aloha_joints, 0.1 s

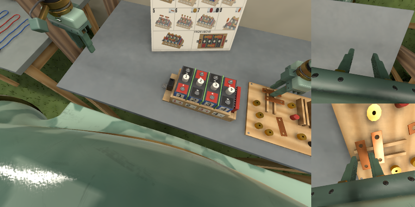R joints 49 42 -33 78 95 -124 -31, 528 -387 28, 0 0 -100, -100 1 0, 29. L joints 91 80 -80 124 129 -115 74, 373 368 175, 0 0 -100, 13 99 0, 42. Torso joints 345. Base. Head 19 68. Camera 118 19 498, 36 12 -92, 32 -95 0
[1.585, 1.398, -1.403, 2.157, 2.258, -2.008, 1.290, 0.39, 0.853, 0.729, -0.571, 1.357, 1.665, -2.168, -0.547, 0.26, 0.345, 0.000, 0.000, 0.000, 0.329, 1.179]

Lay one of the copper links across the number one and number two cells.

[1.584, 1.397, -1.403, 2.156, 2.257, -2.007, 1.289, 0.39, 0.843, 0.725, -0.569, 1.350, 1.646, -2.149, -0.562, 0.26, 0.345, 0.000, 0.000, 0.000, 0.329, 1.179]
